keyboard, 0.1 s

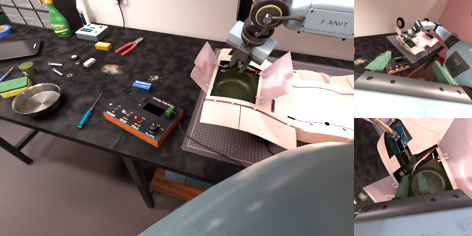R 188 320 476, 0 93 37, 79 23 -57, 25. L -333 49 208, 88 30 37, 41 -6 -91, 110. Camera 1322, 0 77 64, 100 0 0

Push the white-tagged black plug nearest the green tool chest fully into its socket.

R> i1 e3 j2
